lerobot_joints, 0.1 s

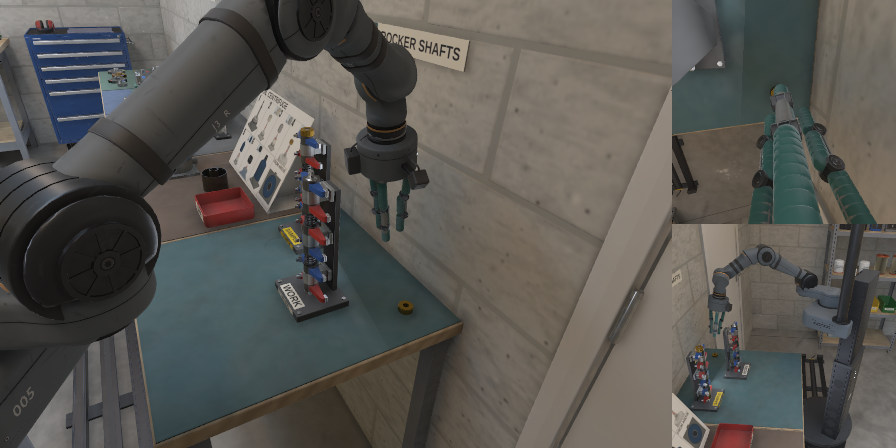R joints -8 -46 51 71 -14 53 -122, 522 445 191, 12 17 -98, 29 94 19, 30. Torso joints 870. Base. Camera 428 -250 608, -1 86 -51, 100 3 3
{"j1.pos": -8.2, "j2.pos": -46.1, "j3.pos": 51.5, "j4.pos": 71.1, "j5.pos": -14.4, "j6.pos": 53.1, "j7.pos": -122.2, "grip.pos": 23, "t1.pos": 869.6, "forward.pos": 0.0, "left.pos": 0.0, "turn_left.pos": 0.0}

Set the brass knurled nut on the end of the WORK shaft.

{"j1.pos": -13.0, "j2.pos": -36.7, "j3.pos": 62.6, "j4.pos": 61.2, "j5.pos": -14.6, "j6.pos": 57.5, "j7.pos": -133.4, "grip.pos": 23, "t1.pos": 869.7, "forward.pos": -0.1, "left.pos": 0.0, "turn_left.pos": 0.0}
